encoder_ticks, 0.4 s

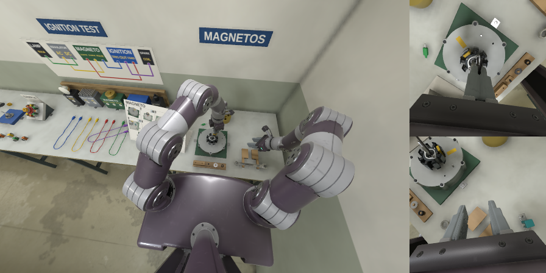R joints 30 27 60 82 85 38 20, 428 -242 934, 39 48 -79, 77 -64 -1, 40. L joints -26 43 26 76 0 35 138, 467 -13 966, -1 0 -100, -93 -37 1, 3. Torso joints 829. Base. Camera 9 6 1688, 49 6 -87, 11 -99 0
2384,2351,2730,2978,3014,2476,2272,40,1750,2538,2345,2911,2053,2447,3615,3,829,0,0,2048

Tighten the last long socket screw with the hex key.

2384,2351,2730,2978,3014,2476,2272,40,1751,2543,2345,2908,2053,2444,3615,0,829,0,0,2048
